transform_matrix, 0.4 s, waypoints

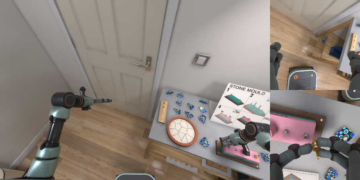R 332 -547 85, 1 1 -100, 7 100 2, 7, tips 0 -13 129, 12 10 130, -12 11 130. L 513 221 236, 45 -34 -83, 2 -92 39, 126, tips 0 75 145, 12 -74 147, -12 -74 147. Base. Camera 128 -1 856, 62 1 -78, 1 -100 0
right matrix: -0.998 0.070 0.009 0.332 0.070 0.997 0.014 -0.547 -0.008 0.015 -1.000 0.085; gripper: 0.007; thumb: 0.000 -0.013 0.129; index: 0.012 0.010 0.130; middle: -0.012 0.011 0.130
left matrix: 0.895 0.023 0.446 0.513 0.195 -0.919 -0.344 0.221 0.402 0.394 -0.826 0.236; gripper: 0.126; thumb: 0.000 0.075 0.145; index: 0.012 -0.074 0.147; middle: -0.012 -0.074 0.147
base: 0.000 0.000 0.000

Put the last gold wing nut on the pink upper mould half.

right matrix: -1.000 -0.001 -0.002 0.319 -0.001 1.000 0.004 -0.565 0.002 0.004 -1.000 0.077; gripper: 0.000; thumb: 0.000 -0.010 0.127; index: 0.012 0.009 0.129; middle: -0.012 0.007 0.128
left matrix: 0.894 0.023 0.447 0.513 0.195 -0.918 -0.344 0.221 0.402 0.395 -0.826 0.236
